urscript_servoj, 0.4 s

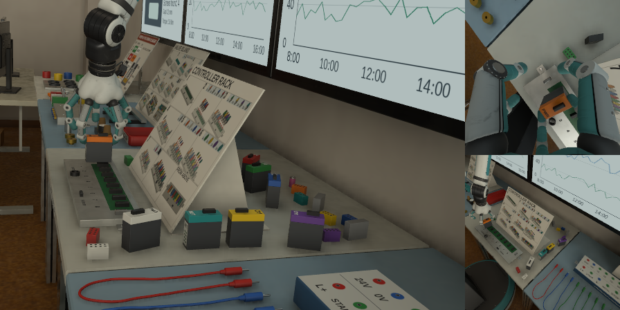R joints -18 77 131 -30 -38 133, 250 144 877, 0 33 -94, 1 -94 -33, 93, tips 0 -53 147, 50 -17 147, 34 44 147, -34 44 146, -51 -16 147. Torso joints 983. Base. Camera 124 -1185 1160, 32 92 -24, 95 -31 9
servoj([-0.3103, 1.3480, 2.2814, -0.5310, -0.6659, 2.3169])
rq_move(105)
set_thumb([0.000, -0.053, 0.147])
set_index([0.050, -0.017, 0.147])
set_middle([0.034, 0.044, 0.147])
set_ring([-0.034, 0.044, 0.146])
set_little([-0.051, -0.016, 0.147])
set_torso([0.983])
set_base([0.000, 0.000, 0.0000])

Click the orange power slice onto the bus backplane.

servoj([-0.3119, 1.3635, 2.2676, -0.5274, -0.6670, 2.3146])
rq_move(129)
set_index([0.051, -0.017, 0.147])
set_middle([-0.002, 0.038, 0.138])
set_ring([0.002, 0.038, 0.137])
set_little([-0.051, -0.017, 0.147])
set_base([0.000, 0.000, 0.0002])
